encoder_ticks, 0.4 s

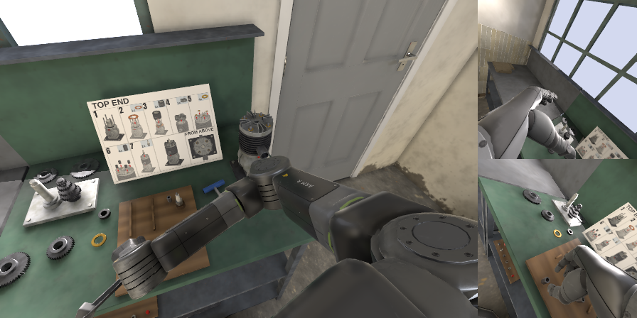R joints 56 14 -94 108 19 -83 82, 364 60 867, 0 0 -100, 96 26 0, 15, tips 15 26 125, 15 68 126, 6 43 74, -10 40 66, -22 39 59. L joints 75 118 -16 132 103 -65 107, 281 352 1431, 71 -55 -43, -63 -78 -3, 96, tips 15 12 123, 21 -106 124, 4 -106 125, -13 -107 122, -28 -104 102. Torso joints 379. Base. Head -34 45. Camera 57 -43 1473, 58 -39 -71, -55 -83 0
2690,2213,979,3275,2261,1104,2985,15,15,26,125,15,68,126,6,43,74,-10,40,66,-22,39,59,2900,3389,1866,3550,3223,1313,3265,96,15,12,123,21,-106,124,4,-106,125,-13,-107,122,-28,-104,102,379,0,0,2048,1665,2564

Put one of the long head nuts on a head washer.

2662,2211,964,3241,2224,1141,2992,15,15,26,124,15,68,125,6,43,74,-10,40,66,-21,39,59,2900,3389,1865,3549,3223,1314,3265,96,15,12,123,21,-106,124,4,-106,125,-13,-107,122,-28,-104,102,379,0,0,2048,1666,2563
